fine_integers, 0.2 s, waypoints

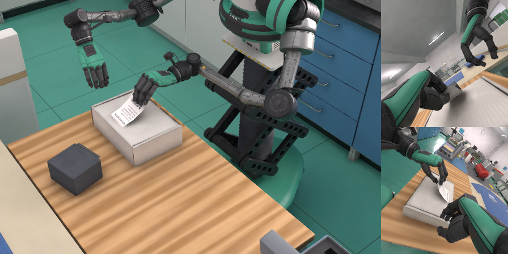R 590 -147 142, -8 2 -100, 17 99 1, 20, tips 15 29 124, 21 64 126, 4 64 126, -12 64 122, -27 67 109. L 544 8 134, 72 -2 -70, -70 0 -72, 0, tips 16 -42 123, 21 -53 125, 4 -53 124, -12 -51 121, -27 -52 109. Base. Camera 1238 1214 1144, -47 -62 -63, -80 60 0
58972,-14674,14160,-2637,-30503,-230,2006,1486,2908,12425,2119,6427,12571,412,6402,12553,-1235,6449,12182,-2725,6721,10906,54423,849,13426,-17523,17596,-7568,0,1556,-4198,12337,2055,-5341,12462,375,-5279,12441,-1193,-5103,12110,-2697,-5189,10927,0,0,0

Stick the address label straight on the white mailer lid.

58947,-9460,13738,-2687,-30477,-279,1998,1494,2920,12486,2116,6425,12579,411,6377,12491,-1237,6443,12185,-2734,6709,10909,53419,935,11082,-18678,18740,-6155,0,1653,-4953,12042,1997,-4760,12263,408,-4913,12258,-1196,-5115,12116,-2710,-5275,10928,-14,-42,1
